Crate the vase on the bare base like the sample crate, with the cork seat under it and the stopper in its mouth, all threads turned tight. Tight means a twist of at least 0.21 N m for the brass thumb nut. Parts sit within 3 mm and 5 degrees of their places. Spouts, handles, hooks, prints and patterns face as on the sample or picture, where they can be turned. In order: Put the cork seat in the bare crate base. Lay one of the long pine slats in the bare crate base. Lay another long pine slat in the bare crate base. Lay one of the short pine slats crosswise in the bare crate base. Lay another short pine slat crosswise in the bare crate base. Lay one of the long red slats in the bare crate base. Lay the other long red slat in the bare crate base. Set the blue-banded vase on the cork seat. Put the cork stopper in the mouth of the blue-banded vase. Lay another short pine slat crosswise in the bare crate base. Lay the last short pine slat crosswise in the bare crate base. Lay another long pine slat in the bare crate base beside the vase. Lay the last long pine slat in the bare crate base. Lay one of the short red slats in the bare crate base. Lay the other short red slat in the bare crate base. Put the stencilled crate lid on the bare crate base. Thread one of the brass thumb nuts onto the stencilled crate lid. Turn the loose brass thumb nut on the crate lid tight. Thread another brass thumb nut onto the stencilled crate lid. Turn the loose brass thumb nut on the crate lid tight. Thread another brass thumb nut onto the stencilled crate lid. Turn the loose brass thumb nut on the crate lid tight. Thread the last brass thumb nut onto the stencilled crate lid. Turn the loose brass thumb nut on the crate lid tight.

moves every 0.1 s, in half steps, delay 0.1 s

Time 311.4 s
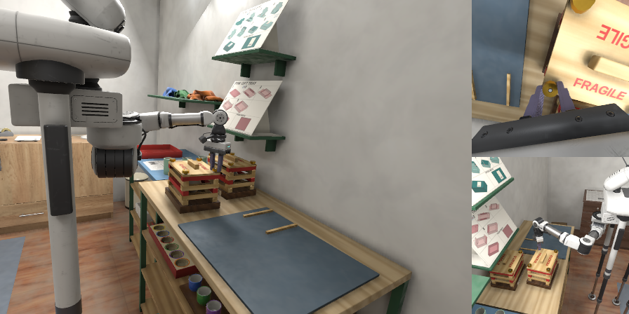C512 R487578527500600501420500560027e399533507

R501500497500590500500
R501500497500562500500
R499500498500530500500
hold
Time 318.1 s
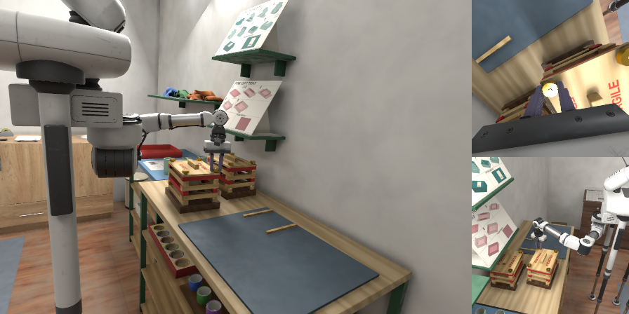C512 R486578527500600500402500482027e399535508

R501500497500616500500e498478496
R501500497500616500500
R501500497500614500500
R501500497500598500500
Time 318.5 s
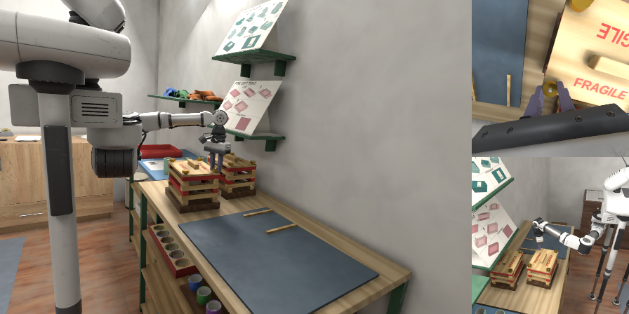C512 R487578527500600500427500569027e399534507

R499500498500578500500
R499500498500544500500
R499500498500516500500
hold
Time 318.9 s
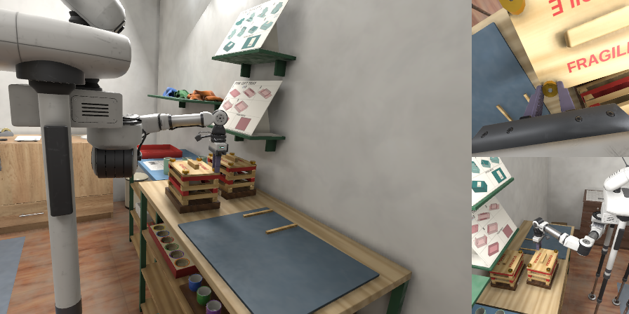C512 R487578527500600500465500594027e399535508

hold
R499498498500500500510
hold
hold
hold
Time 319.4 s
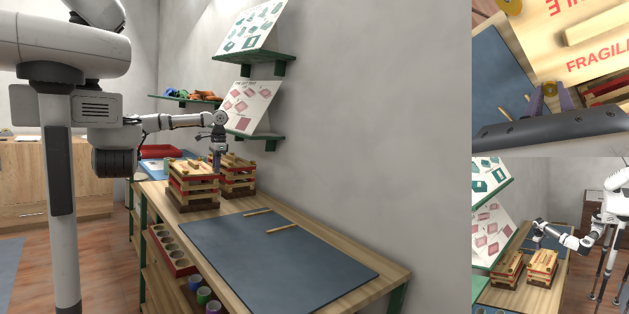C512 R487578527500600500466500594028e399536508

hold
hold
R500502500500484500500
R500502500500458500500
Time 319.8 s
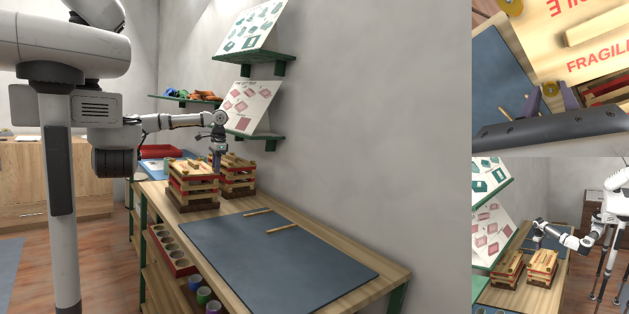C512 R486578527500600500465500594037e399535508

R500500500500428500500
R500500500498402501500
R500500500500388500500
R500500500500384500500
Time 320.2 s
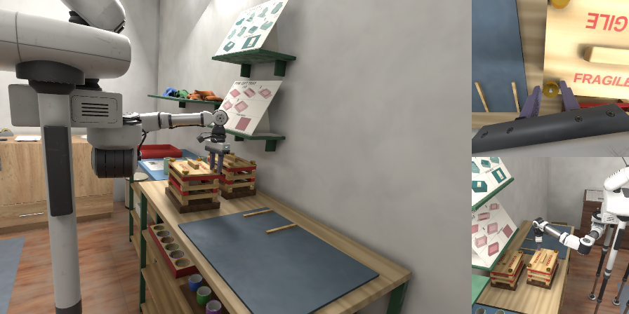C512 R486578527500600500420500561037e399534507

R500500500500382500500
R500500500500382500500
R500500500500382500500
R500500500500382500500
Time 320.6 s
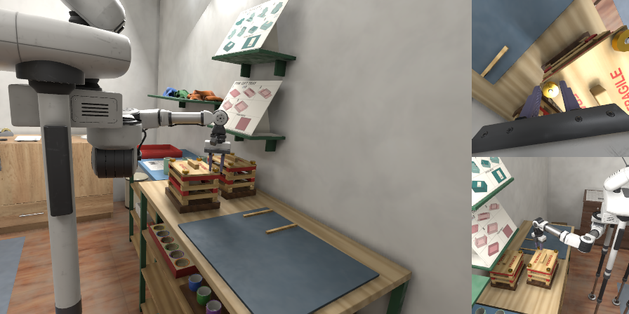C512 R487578527500600500404500471037e398529506

R500500500500382500500
R500500500500384500500
R500498500500384500500
R500500500500382500500
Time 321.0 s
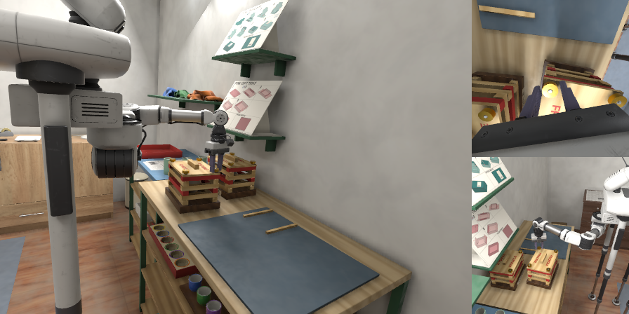C512 R487578527500600500448500414037e398525506

R498500501500382500500
R500500500500382500500
R500500500500382500500
R500500500500382500500
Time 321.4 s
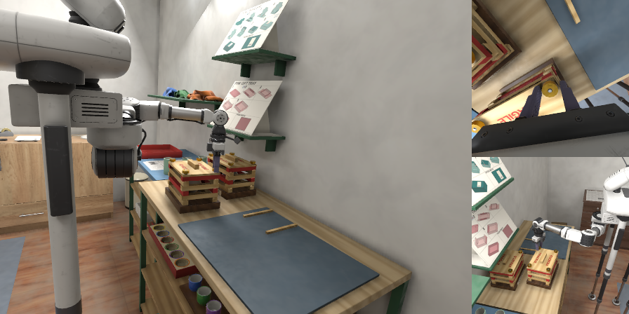C512 R487578527500600500530500405037e399520504

R500500500500384500500e499492498
R500500500500384500500e498502501
R500500500500382500500
R500500500501382502500e500502500
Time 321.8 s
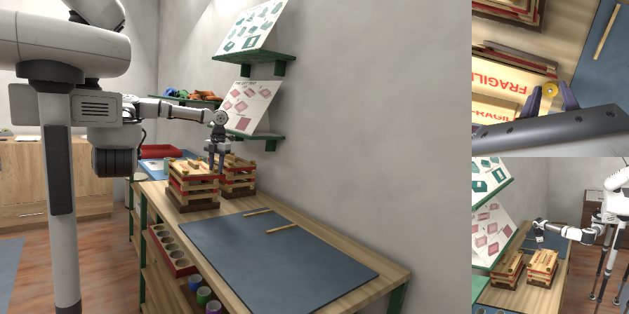C512 R487578527501600500591499458037e399517503

R500498500501392502500
R500502500500410500500e500498500
R500500500500440500481
R499500498500472500500
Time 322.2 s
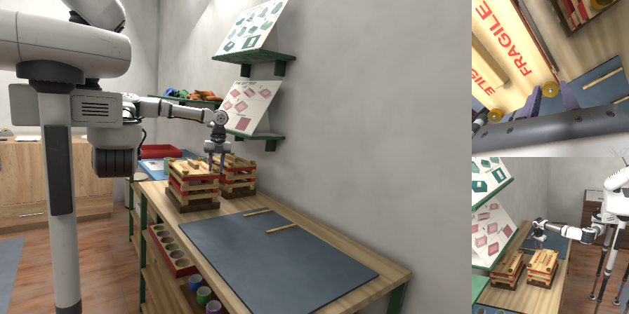C512 R487578527500600500596500528037e399516503

R500500500
hold
hold
hold
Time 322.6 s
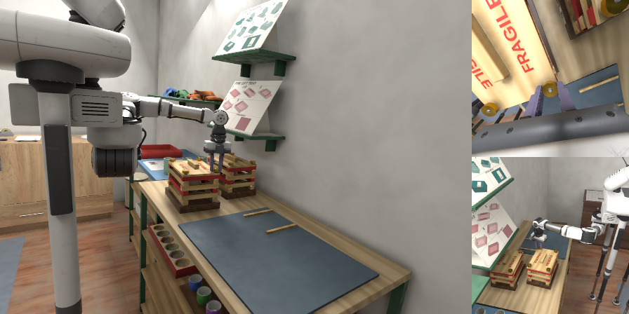C512 R487578527500600500594500534027e399515503

R500500500500514500500
R500500500500542500500
R500500500500572500500
R500500500500598500500
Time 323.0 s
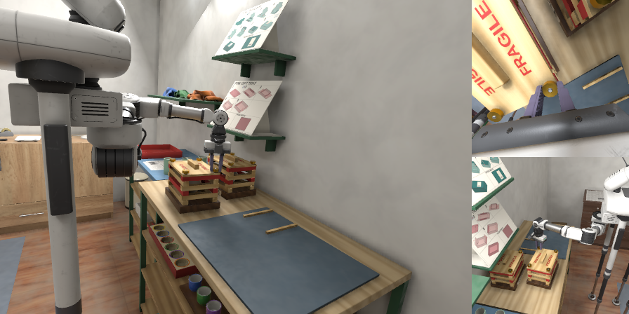C512 R487578527500600500600500507027e399517503

R500500500500612500500
R500500500500616500500
R500500500500616500500
R502500499500616500500
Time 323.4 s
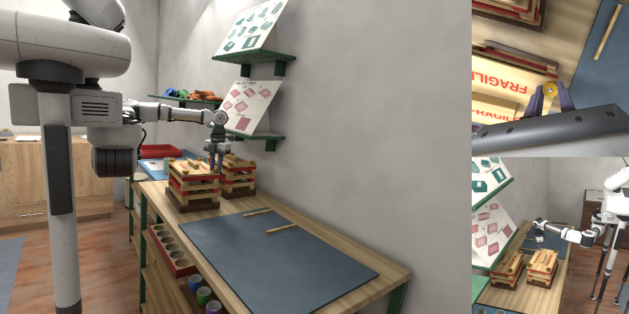C512 R486578527500600500581500441027e398521505

R502500499500616500500
R502500499500618500500
R502498499500618500500
R502498499500618500500
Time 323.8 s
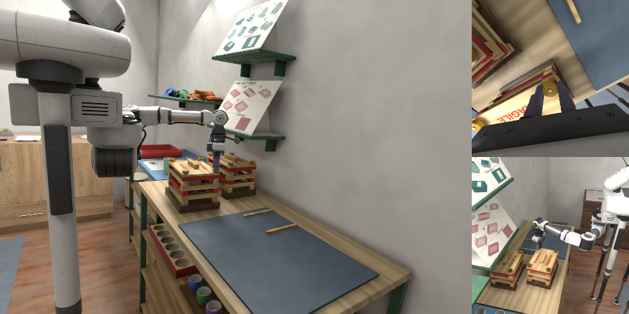C512 R486578527500600500510500401027e398526506

R502498499500618500500e502526505
R502498499500618500500
R502498499500618500500
R501498497498620501500
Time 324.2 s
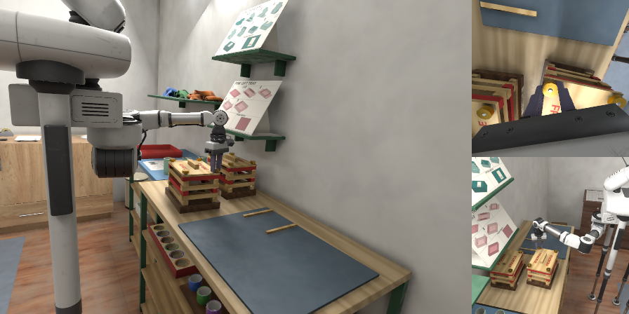C512 R487578527500600501434501424028e398531507

R502498499500622500500
R500500500500622500500
R500500500500610500500
R500500500500592500500
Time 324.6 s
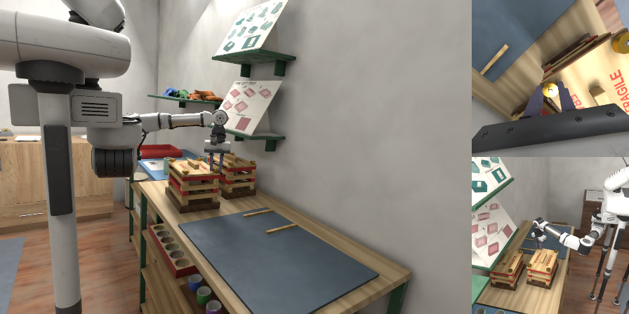C512 R486578527500600500400500498029e399534508

R502500499500564500500e497496499
R502500499500532500500
hold
hold
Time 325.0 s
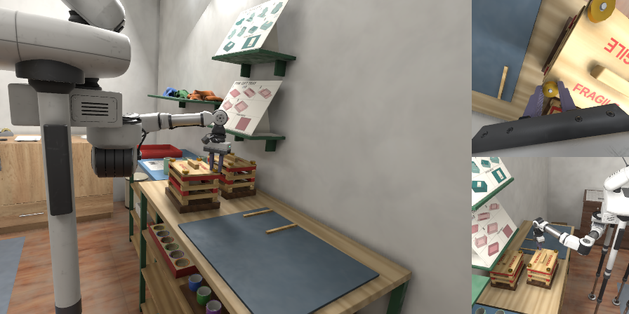C512 R486578527500600500406500534029e399534508

R500500500500516500500
R500500500500532500500
R502500499500540500500
R502500499500536500500
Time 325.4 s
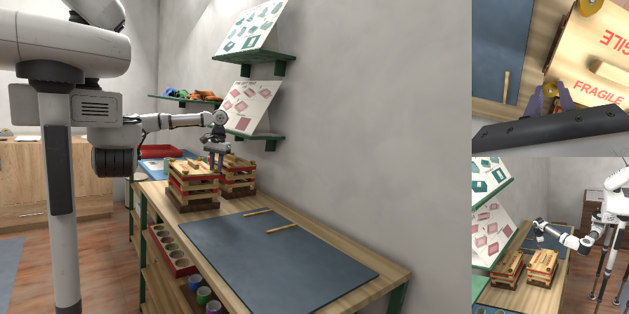C512 R486578527500600500412500548028e399535508

R502500499500522500500
R502500499500510500514
hold
hold
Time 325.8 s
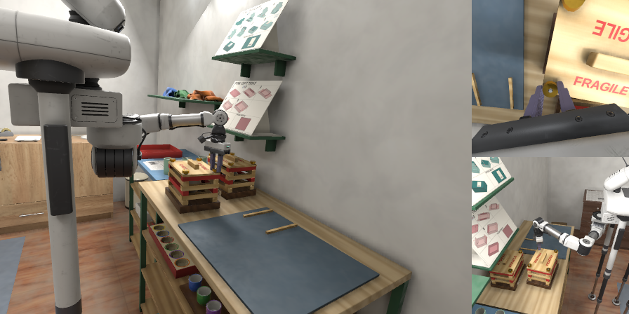C512 R486578527500600500419500559027e399535508

hold
hold
hold
hold
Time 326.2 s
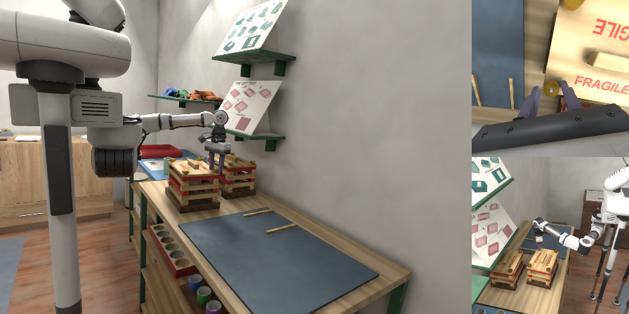C512 R487578527500600500420500560041e399535508

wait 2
R500484500
R500464500e499460494
R497436497e497436488
R489420490500500500519e494436485
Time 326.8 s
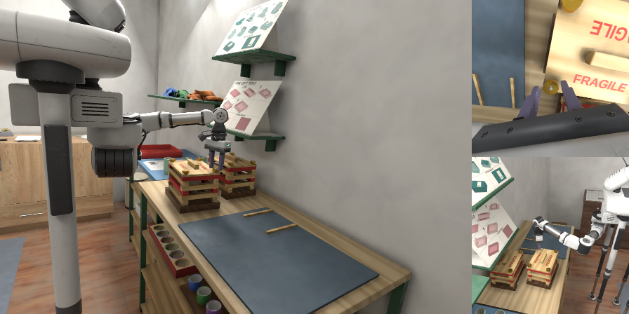C512 R487573527500600500420500560041e399528507

R471422478
R454436470
R452456471
R463472477
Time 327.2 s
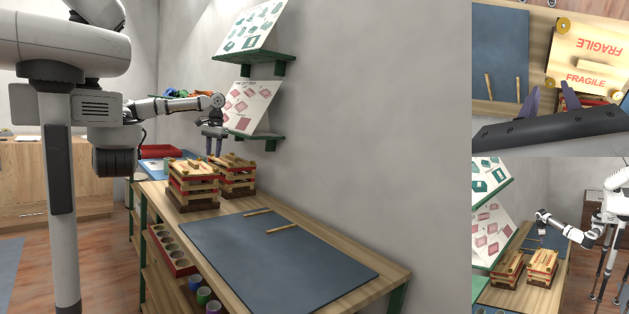C512 R481559523500600501420500560041e395522504

R481488487
hold
hold
hold
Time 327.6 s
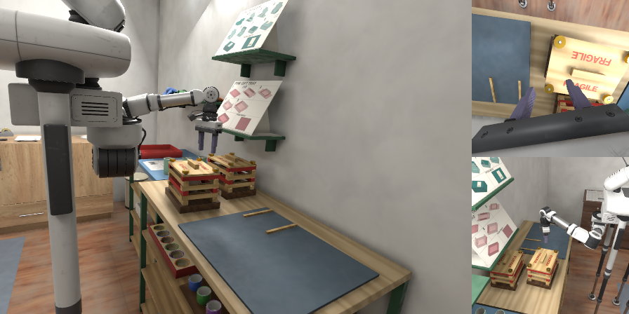C512 R476556520500600500420500560060e390520501

R500500500500502500500
hold
hold
hold
hold
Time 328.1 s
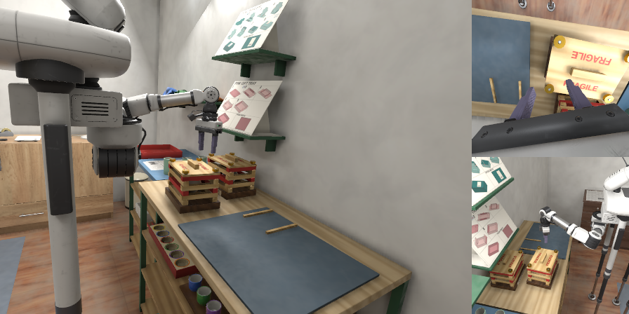C512 R476556520500600500420500561060e390520502

hold
hold
hold
hold
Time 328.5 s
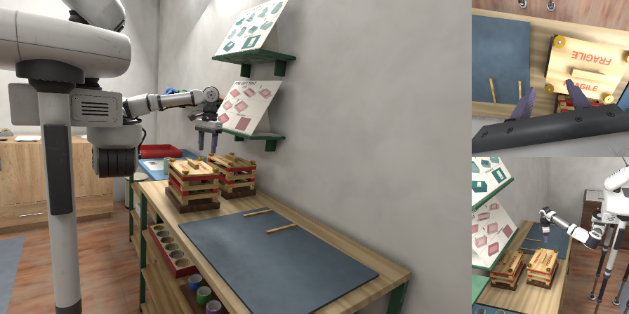C512 R476556520500600500420500561060e390520502

hold
hold
hold
hold
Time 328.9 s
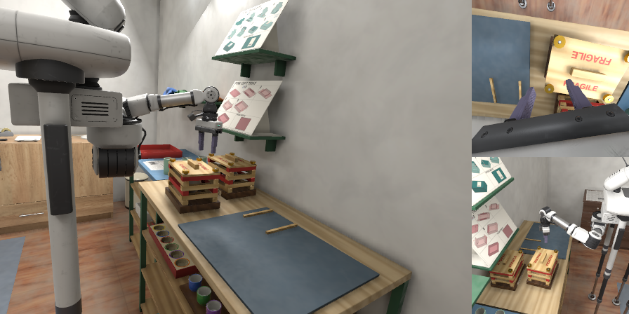C512 R476556520500600500420500561060e390520502

done
